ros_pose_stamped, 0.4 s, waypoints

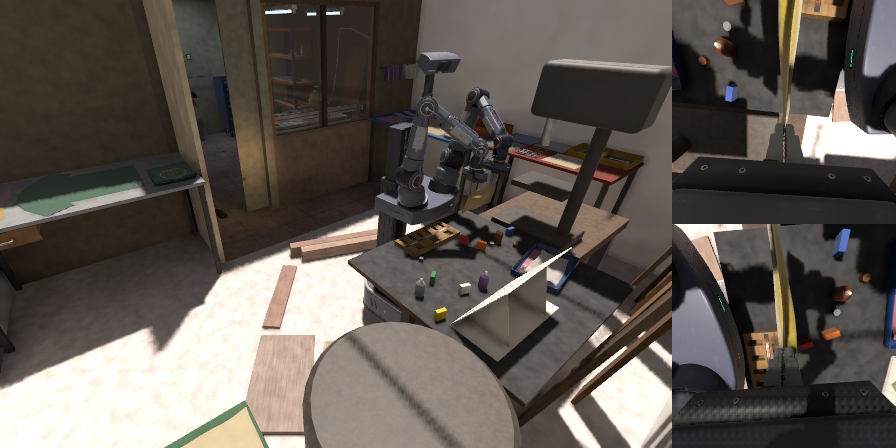R 310 -23 1039, 1 0 -100, 100 -10 1, 2. L 329 163 1040, 0 0 -100, -100 10 0, 2. Base. Camera 989 -1538 1759, -64 58 -51, 67 74 0
right_pose: {position: {x: 0.3100, y: -0.0229, z: 1.0390}, orientation: {x: 0.741, y: 0.672, z: 0.001, w: 0.002}}
right_gripper: {position: 0.0023}
left_pose: {position: {x: 0.3291, y: 0.1626, z: 1.0397}, orientation: {x: -0.672, y: 0.741, z: -0.001, w: 0.000}}
left_gripper: {position: 0.0022}
base: {forward: 0.0000, left: 0.0000, turn_left: 0.000}

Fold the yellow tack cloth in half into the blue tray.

right_pose: {position: {x: 0.3944, y: -0.0492, z: 1.0354}, orientation: {x: 0.739, y: 0.673, z: 0.002, w: 0.003}}
right_gripper: {position: 0.0046}
left_pose: {position: {x: 0.4077, y: 0.1358, z: 1.0362}, orientation: {x: -0.673, y: 0.739, z: -0.002, w: 0.003}}
left_gripper: {position: 0.0053}
base: {forward: -0.0001, left: -0.0001, turn_left: 0.000}
